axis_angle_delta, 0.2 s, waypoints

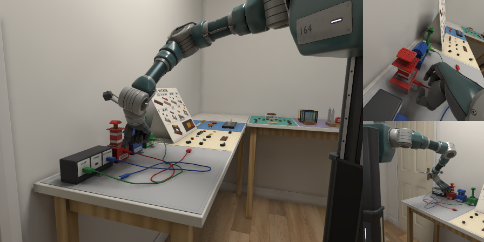R 486 -407 59, 29 -19 -94, -55 -84 0, 12, tips 17 28 107, 17 66 108, 6 43 74, -10 40 66, -22 40 59. Base. Camera 524 428 281, -27 -95 -15, -96 27 1

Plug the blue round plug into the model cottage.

position: -0.1 2.5 0.3; rotation: 0.06 0.13 0.99 13.6; gripper: 1.2; thumb: -0.1 -0.1 0.0; index: 0.0 0.0 0.0; middle: 0.0 0.0 0.0; ring: 0.0 0.0 0.0; little: 0.0 0.0 0.0
base: 0.0 0.0 0.0
